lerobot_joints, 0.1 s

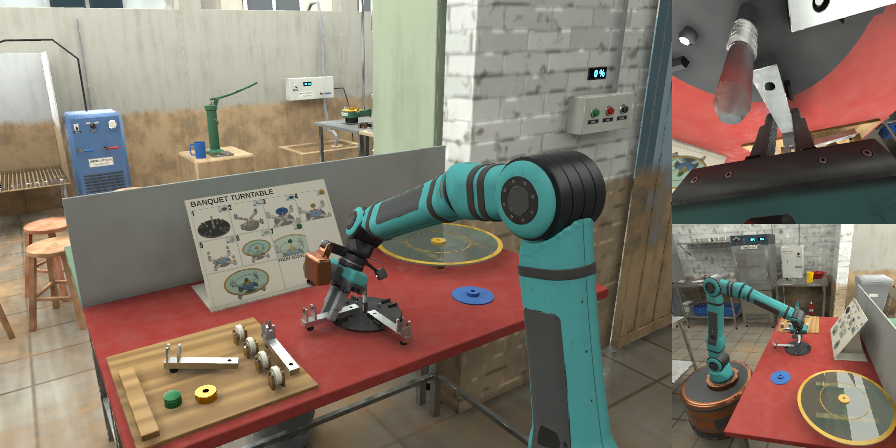R joints -9 7 108 32 70 -105, 662 211 38, -11 49 -87, -98 -21 0, 21. Camera -443 540 626, 91 -29 -30, -31 -95 -3
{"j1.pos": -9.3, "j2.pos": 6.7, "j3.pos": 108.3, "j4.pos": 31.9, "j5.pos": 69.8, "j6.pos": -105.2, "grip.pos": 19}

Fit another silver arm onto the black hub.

{"j1.pos": -9.3, "j2.pos": 7.0, "j3.pos": 108.9, "j4.pos": 32.2, "j5.pos": 69.0, "j6.pos": -105.8, "grip.pos": 8}
